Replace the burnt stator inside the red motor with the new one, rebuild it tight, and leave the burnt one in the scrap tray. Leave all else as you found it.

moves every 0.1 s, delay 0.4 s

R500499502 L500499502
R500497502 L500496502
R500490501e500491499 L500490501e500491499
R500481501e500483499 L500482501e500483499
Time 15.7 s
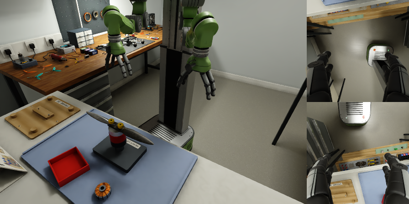C533 R456594466500600500574500433126t518426647i518574647m482574647r482426647e470552539 L547595418500600500426500567126t518574647i518426647m482426647r482574647e549558491

R500475501e500477499 L500475501e500479499
R500476502e500477500 L500475502e500479499
R500478502e500478500 L500477502e500479499
R500481502e500481500 L500480502e500479500
R500486502e500485500 L500485501e500483501
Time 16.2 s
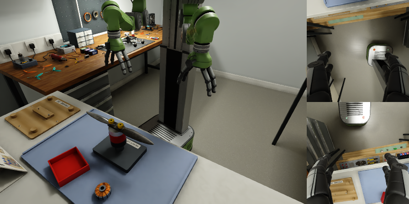C533 R456589466500600500574500433126t518426647i518574647m482574647r482426647e470548539 L547589418500600500426500567126t518574647i518426647m482426647r482574647e549554490

Re500491500
hold
hold
L500499502
hold
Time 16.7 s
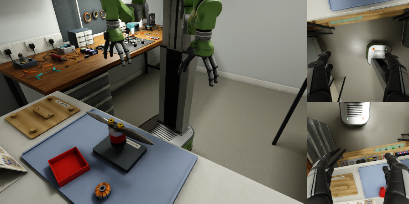C533 R456579466500600500574500433126t518426647i518574647m482574647r482426647e470537539 L547579418500600500426500567126t518574647i518426647m482426647r482574647e549543490

R498499503500499500500t500504500i500496500m500496500r500504500 L497499501500501500500t500496500i500504500m500504500r500496500
R494500507499495500500t500509500i500491500m500491500r500509500e498504503 L489499496500505500500t500490500i500510500m500510500r500490500e499498498
R488501512499490500500t500512500i500489500m500489500r500511500e497508507 L479500490500509500500t500488500i500512500m500512500r500488500
R480502518500483500500t500510500i500489500m500489500r500511500 L467500484499514500500t500490500i500511500m500511500r500489500
R475502522500479500500t500507500i500489500m500489500r500511500 L458501483499518501500t500493500i500511500m500511500r500489500
R472503525500477500500t500505500i500489500m500489500r500511500 L452502490497520504500t500495500i500511500m500511500r500489500
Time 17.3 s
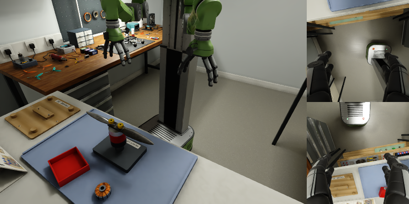C533 R456579466500600500575500434126t518429647i518571647m482571647r482429647e470536539 L546579418500600500427500568126t518572647i518429647m482429647r482571647e549543490

R471503526500476500500t500505500i500491500m500491500r500509500 L450502500495521508500t500495500i500504500m500504500r500496500
R472503527500476500500t500506500i500496500m500496500r500504500 L450502511494520512500t500494500i500504500m500504500r500496500
R472502528500476501500t500504500 L452502520494518515500t500498500e498519514
R472503528501475501500t500512500i500477498m500477498r500523498 L453502524495517516500t500489501i500525499m500525499r500475499e500520515
R472504526501475500500t500499500i500499500m500499500r500501500 L454503524496517516500t500501500i500502500m500502500r500498500e500518514
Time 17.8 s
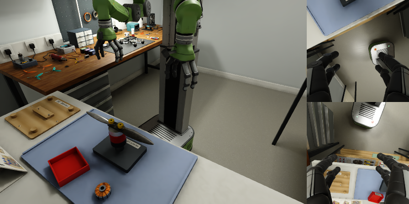C533 R443581476501600499593499464095t518443647i518554647m482554647r482446647e468537547 L526581410497600498450500587094t518557647i518447647m482447647r482553647e545543482

R472504525500476500500t500500499 L454504523498517517500t500498500i500503500m500503500r500497500e500516511
R471504525500476501500t500498499 L453505523499517517500t500501499i500490500m500490500r500510500
R471503525500475501500 L453504523499516517500
R472503526501475501500 L454504523500516517500
R472502526501475501500 L456503522502516517500
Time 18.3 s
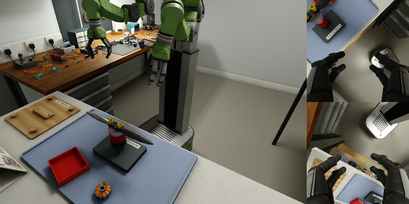C533 R427583490501600500600499508075t518450647i518542647m482542647r482458647e465539554 L499582419470595494482501598076t518550647i518458647m482458647r482542647e543552489

R473503525500476500500 L461502519502514515500
R474503524500477500500 L471502515502511512500
R477502521500480501500 L481501510501507508500
R483501516500485501500 L491500505501503504500
R490501511500490501500
